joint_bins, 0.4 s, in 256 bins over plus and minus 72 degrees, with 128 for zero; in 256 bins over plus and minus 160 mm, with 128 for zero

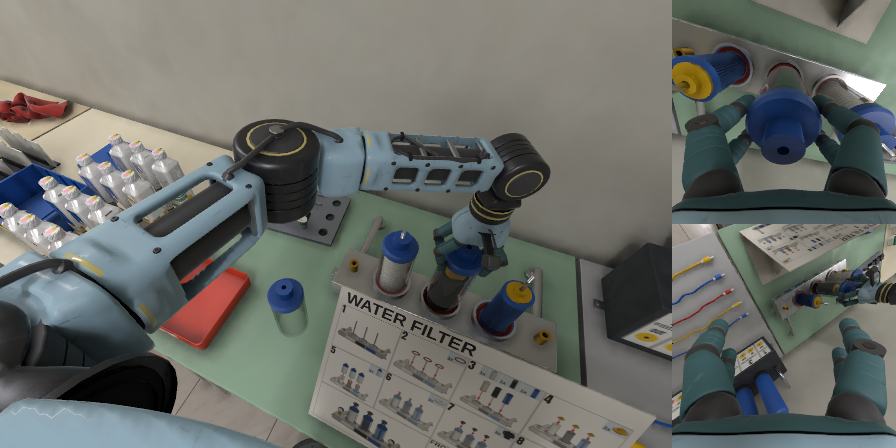R joints 36 106 -21 95 -48 96 116, 375 -436 1254, 12 47 -88, 34 81 48, 112, tips 19 -66 131, 19 66 131, -19 66 131, -19 -66 131. L joints 85 0 -94 61 88 -84 -13, 515 -46 1019, 0 0 -100, -26 96 0, 56, tips 19 36 131, 19 -36 131, -19 -36 131, -19 35 131. Torso joints 811. Base. Head 25 50. Camera 124 30 1507, 58 27 -76, 42 -91 0

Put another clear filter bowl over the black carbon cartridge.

128 128 128 128 128 128 128 255 128 128 128 128 128 128 128 128 128 128 128 128 126 128 127 128 127 130 128 94 128 128 128 129 128 128 129 128 128 129 128 128 128 128 128 128 128 128
